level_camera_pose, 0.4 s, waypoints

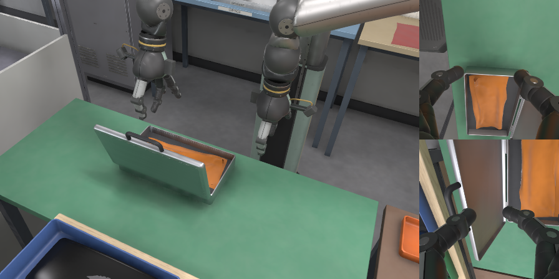R -130 533 691, -10 97 -23, 42 25 87, 30, tips 0 -24 145, 23 102 130, 0 24 147, -23 102 129. L 159 603 671, 0 100 0, -43 0 -90, 59, tips 0 39 145, 23 -103 129, 0 -38 147, -23 -103 129. Base. Camera 799, 2 67 74, 100 -3 0
R467633423490597477542525587030t500500500i500500500m500500500r500500500 L540651418500600500457500410059t500500500i500500500m500500500r500500500 B500500500

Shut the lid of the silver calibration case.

R467629409488596474542529586031 L549649411500600500457500410060
